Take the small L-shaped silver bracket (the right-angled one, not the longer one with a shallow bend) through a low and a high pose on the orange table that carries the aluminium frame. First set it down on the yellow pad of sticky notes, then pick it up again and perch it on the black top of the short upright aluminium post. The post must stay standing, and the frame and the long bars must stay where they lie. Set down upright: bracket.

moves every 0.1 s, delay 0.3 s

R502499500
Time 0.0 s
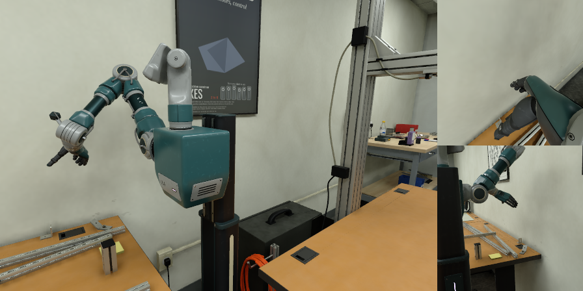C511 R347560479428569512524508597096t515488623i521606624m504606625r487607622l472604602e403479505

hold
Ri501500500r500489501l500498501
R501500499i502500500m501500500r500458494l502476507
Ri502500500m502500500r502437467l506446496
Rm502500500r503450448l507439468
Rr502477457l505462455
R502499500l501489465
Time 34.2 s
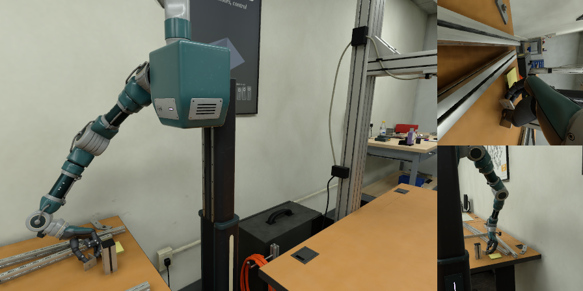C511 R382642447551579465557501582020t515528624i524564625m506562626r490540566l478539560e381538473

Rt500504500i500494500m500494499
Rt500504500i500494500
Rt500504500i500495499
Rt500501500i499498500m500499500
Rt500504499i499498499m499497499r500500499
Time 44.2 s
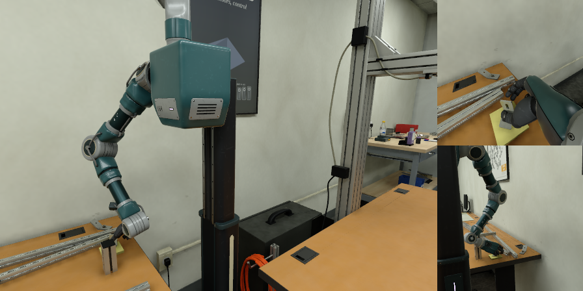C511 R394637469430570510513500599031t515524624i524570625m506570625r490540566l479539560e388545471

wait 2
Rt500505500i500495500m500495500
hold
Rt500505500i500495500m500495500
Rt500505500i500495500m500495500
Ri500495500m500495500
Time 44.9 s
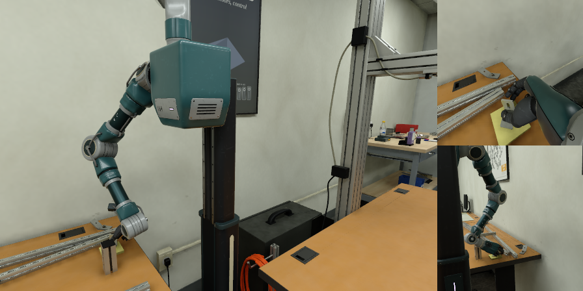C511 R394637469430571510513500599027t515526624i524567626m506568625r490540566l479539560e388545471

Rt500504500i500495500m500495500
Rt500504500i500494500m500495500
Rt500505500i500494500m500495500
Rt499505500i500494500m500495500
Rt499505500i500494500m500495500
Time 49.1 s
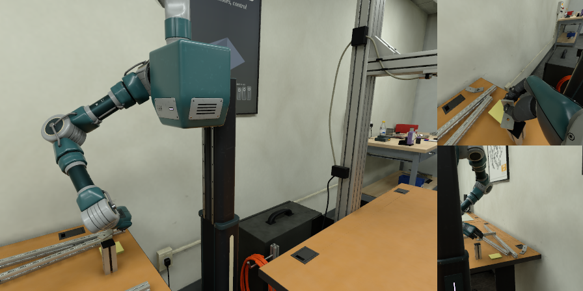C511 R405607441445571544559495581000t515538624i524552626m507553625r490543556l478542551e376525439

hold
hold
R501500499
R501502500
R502504500
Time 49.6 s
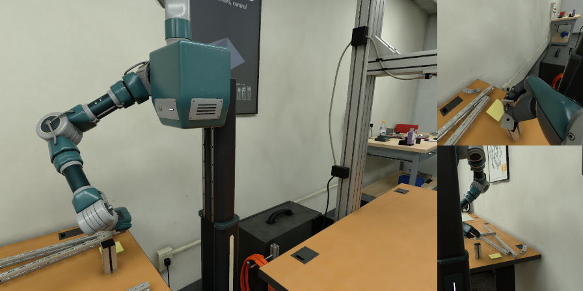C511 R406607440446571545560496580000t515538624i524552626m507553625r490543556l478542551e376524437

R502505501
R502505501499501500500
R502505501
R502505500500500499500
R502505500
R502505501
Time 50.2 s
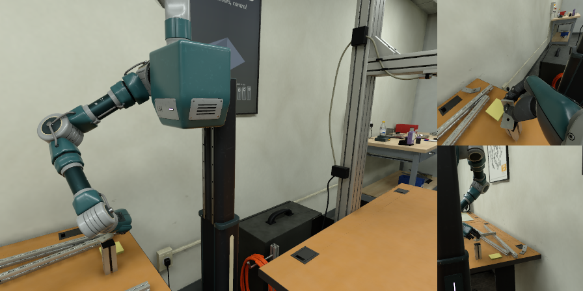C511 R406609440446571545561496579000t515538624i524552626m507553625r490543556l478542551e376526437

R502505501499500500500
R502505500
R501504500
R501504500
R501505500
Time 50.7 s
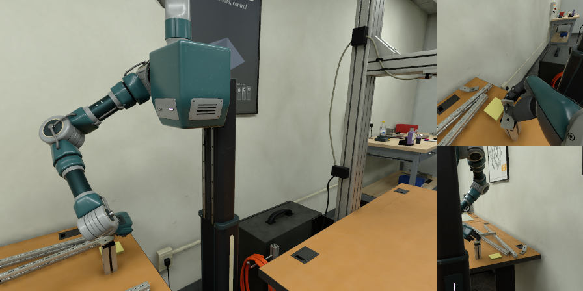C511 R407612440447572545561496579000t515538624i524552626m507553625r490543556l478542551e377527437

R502505500
R502505500
R501499500
hold
hold
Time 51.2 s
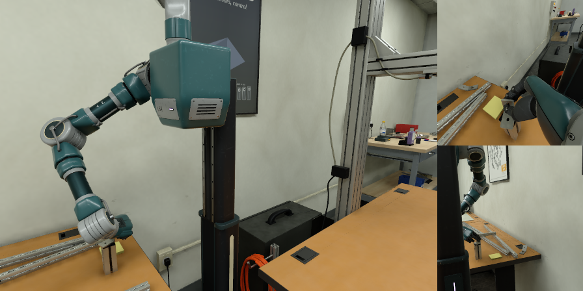C511 R407614440447572545561496579000t516539624i524552626m507553625r490543556l478542551e378529437

hold
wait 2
R502500499t500508498i498495498m499496498
Rt500502500i500499500m500499500
R502500499t500499500i500501500m500501500
Ri500501500m500502500
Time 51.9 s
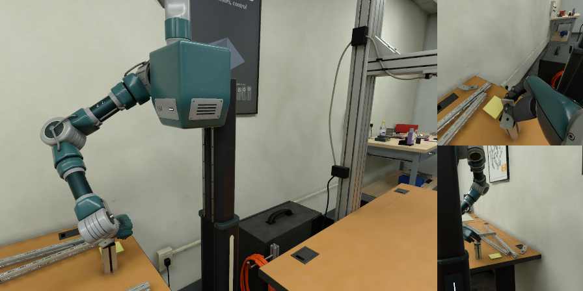C511 R407614440447572544561496579000t516539624i524553626m507554625r490543556l478542551e378528437

Rt500498499i500502499m500502499
Rt500498500i500503500m500503500
Rt500493500i500509500m500507500r500499502l500499501
Rt499488500i500514500m500512500r500497503l500499504
Rt499483500i500516499m500516500r500499505l500499503
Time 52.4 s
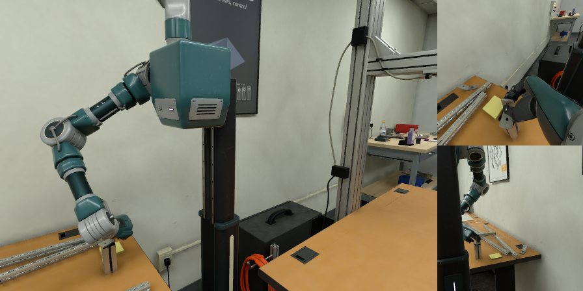C511 R407614440447572544561496579003t516537624i524555626m506556625r490543556l478542551e378528437

R502498499t499482500i500517500m500517500r500499503l501499505
R506494496499500499500t500484500i499515500m500515500r500501504l500500503
R511488492497500497500t500491500r500499505l500500503
R517480486495500494500r500499505l500500502
R522474483494500493500i500501500
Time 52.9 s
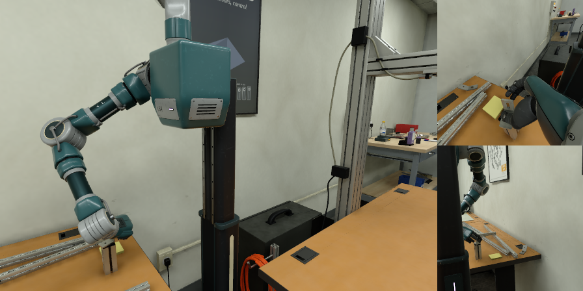C511 R407614440447572544561496579039t515519624i524573625m507574625r490541560l478540555e378528437

R523474482494500493500
R521477484495500493500l501499501
R516483488496500495500
R511488492497500497500
R506494496499501498500
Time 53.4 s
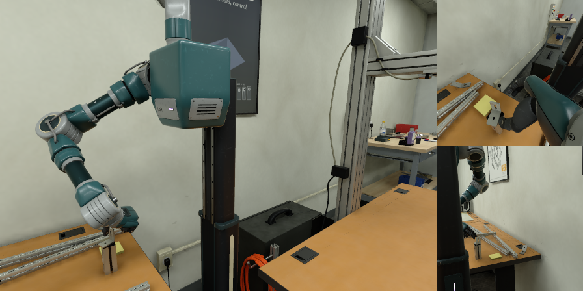C511 R416604433454581537560497580058t515510624i523583625m507583625r490540566l478540558e376524436

hold
hold
hold
hold
hold
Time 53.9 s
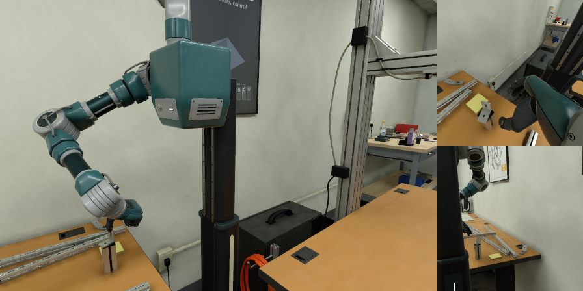C511 R421598429460585534561497580058t515510624i523583625m507583625r490540566l479539559e375522435

hold
hold
hold
hold
hold
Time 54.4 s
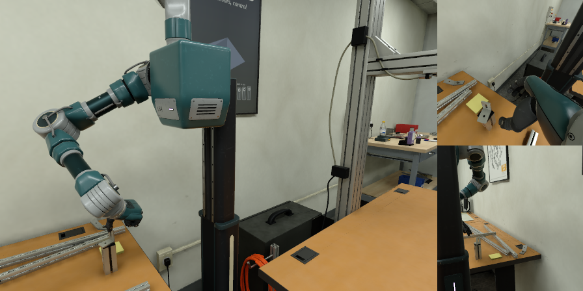C511 R421598429460585534561497580058t515510624i523583625m507583625r490540566l479539559e375522435

hold
hold
hold
hold
hold
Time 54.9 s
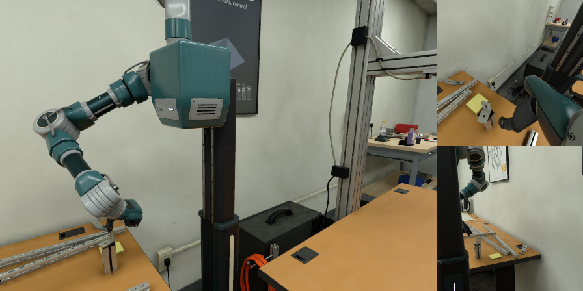C511 R421599429460585534561497580058t515510624i523583625m507583625r490540566l479539559e375522435

done
